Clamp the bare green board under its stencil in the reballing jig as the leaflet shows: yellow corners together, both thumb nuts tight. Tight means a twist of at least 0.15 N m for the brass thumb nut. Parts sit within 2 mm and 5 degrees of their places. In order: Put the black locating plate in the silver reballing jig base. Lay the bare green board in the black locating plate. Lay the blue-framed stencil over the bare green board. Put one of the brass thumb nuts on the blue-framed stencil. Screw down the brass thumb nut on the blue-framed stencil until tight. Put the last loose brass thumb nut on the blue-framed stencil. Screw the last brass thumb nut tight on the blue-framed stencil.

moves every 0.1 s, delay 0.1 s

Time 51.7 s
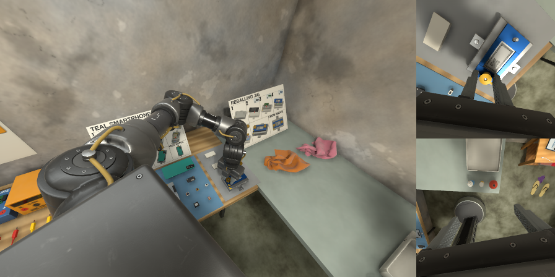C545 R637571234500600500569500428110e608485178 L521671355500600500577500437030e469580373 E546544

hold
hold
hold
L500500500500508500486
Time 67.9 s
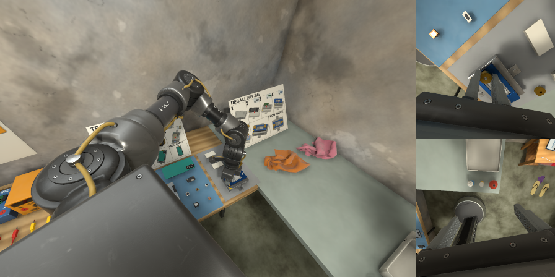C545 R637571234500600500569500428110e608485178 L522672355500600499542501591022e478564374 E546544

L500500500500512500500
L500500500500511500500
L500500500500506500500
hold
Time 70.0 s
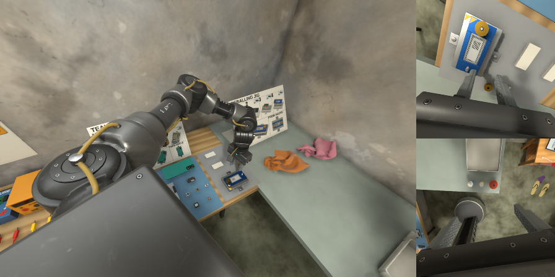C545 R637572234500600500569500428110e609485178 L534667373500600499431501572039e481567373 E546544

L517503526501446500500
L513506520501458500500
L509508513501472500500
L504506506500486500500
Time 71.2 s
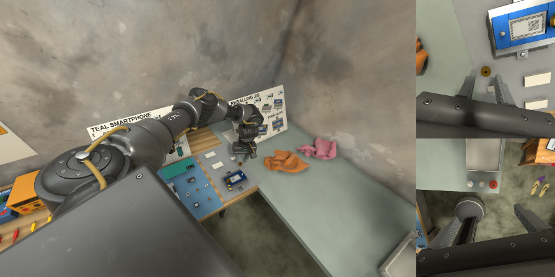C545 R637572234500600500569500428110e609485178 L541673385500600500400500498036e490575368 E546544

L500518500501504500500
L500513500
L500508500
hold
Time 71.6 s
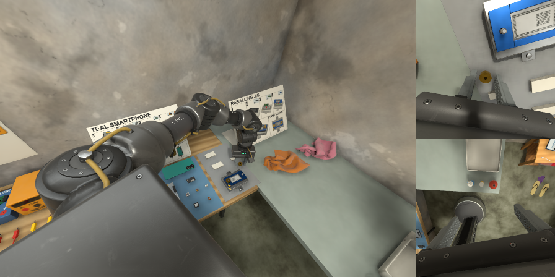C545 R637572234500600500569500428110e609485178 L541680385500600500400500503036e491579366 E546544

hold
hold
L500499500500500500479
hold
hold
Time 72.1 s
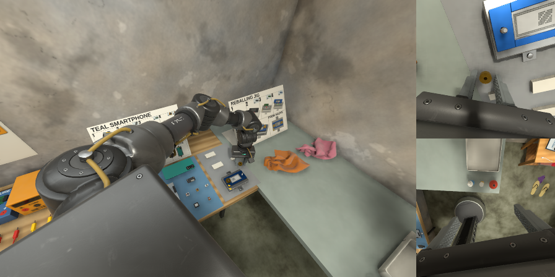C545 R637572234500600500569500428110e609485178 L541680385500600500400500503026e492580366 E546544

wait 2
L500500500500500500492
L500495500500499500500
L500487500500496500500
L500480499500485500500
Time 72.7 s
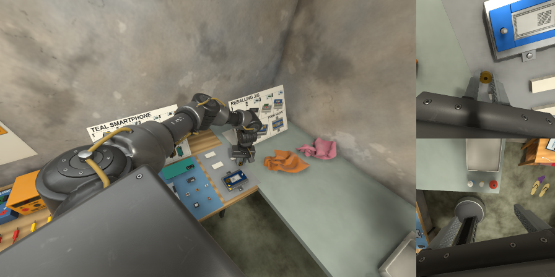C545 R637572234500600500569500428110e609485177 L541679385500600500400500501022e492580366 E546544

L499477497499468500500
L499479493499454500500
L499483490500448500500
L499488486500446500500e492500503
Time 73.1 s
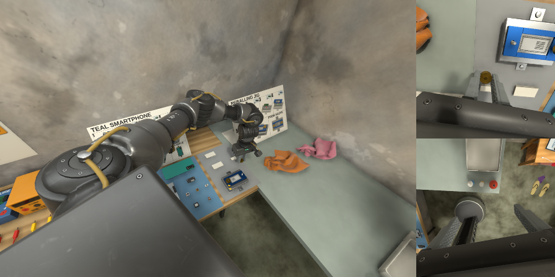C545 R637572234500600500569500428110e609485178 L541670383500600500410500456022e488577368 E546544

L499492485499447500500e494495503
L499494483499446500500e497494503
L499497482499447500500e498496502
L499499482500446500500e498495502
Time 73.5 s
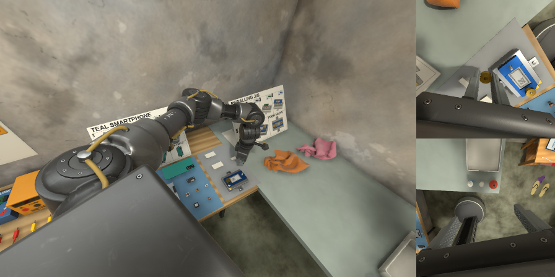C545 R637572234500600500569500428110e609485178 L541667377500600500463500407022e485576370 E546544

L499500482500446500500e498497501
L498500481499447500500e499498501
L498500480499448500500e499501500
L498501482499454500500e500502500
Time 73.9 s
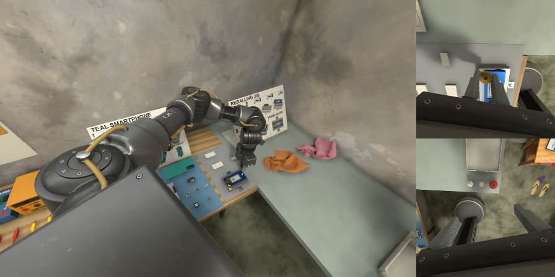C545 R637572234500600500569500428110e609485177 L540667370500600500535500406022e484575370 E546544

L499502485500466500500e501499500
L499502490500479500500e502499500
L500502495500490500500e500499500
L500502498
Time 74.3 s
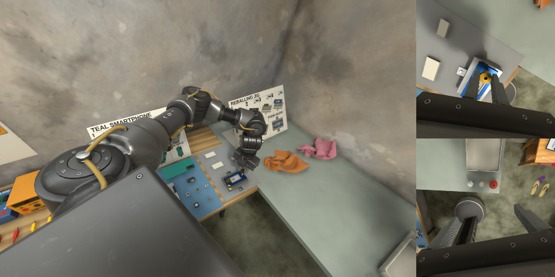C545 R637572234500600500569500428110e609485178 L540668365500600500571500429022e485575370 E546544

hold
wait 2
L500501500
L500503500
L500504501
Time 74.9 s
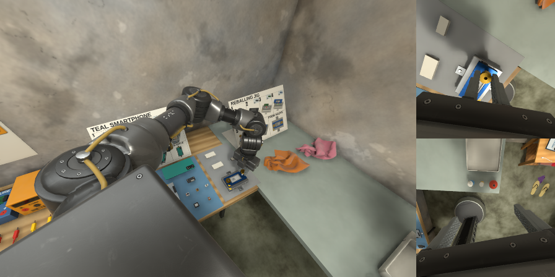C545 R637572234500600500569500428110e609485178 L540668364500600500572500430022e485575370 E546544

L500505501
L500505500
L500505499
L500504500
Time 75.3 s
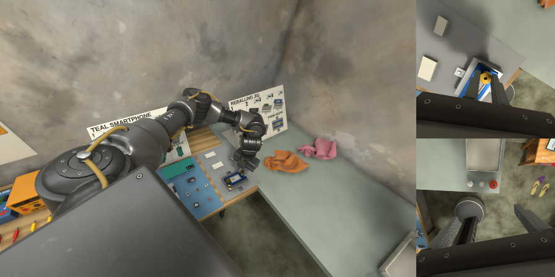C545 R637572234500600500569500428110e609485177 L540670365500600500572500430022e485576370 E546544

L499505500
L499504500
hold
hold
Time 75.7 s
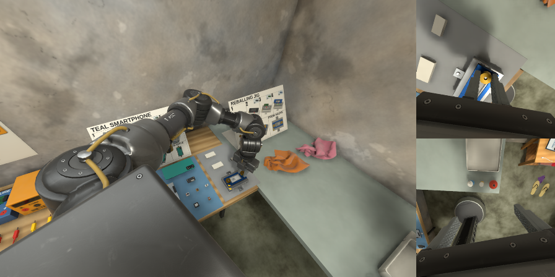C545 R637572234500600500569500428110e609485178 L540672365500600500571500430022e485577370 E546544

L500502500500524500500
L500502500500549500500
L500502500500563500500e505487501
L500501500500565500500
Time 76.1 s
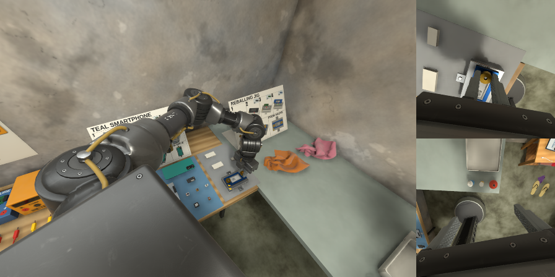C545 R637572234500600500569500428110e609485178 L540672365500600500547500412022e486576370 E546544

L500501500501565500500
L500501500501565500500
L500501500500565500500e509486499
L500501500500564500500
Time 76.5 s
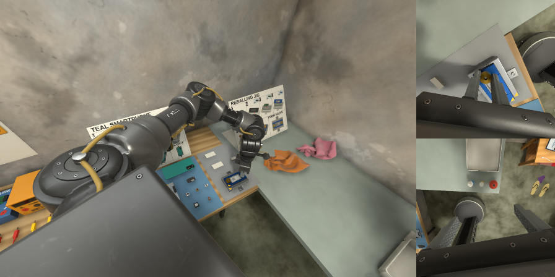C545 R637572234500600500569500428110e609485178 L540672365500600500461500408022e488571370 E546544

L500501500500564500500
L500501500500564500500e509486498
L499501500501564500500
L499501500501565500500e505493499
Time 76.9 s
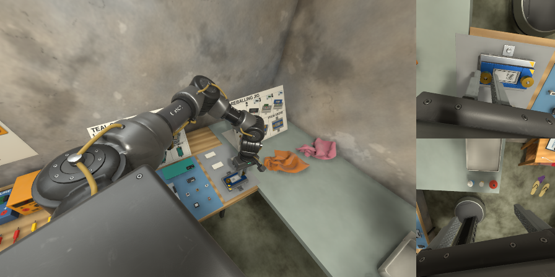C545 R637572234500600500569500428110e609486178 L540672365500600500404500472022e491566369 E546544

L499501500500564500500
L499501500500564500500e501499500
L499501500500564500500e500501500
L499501500500564500500e500502500
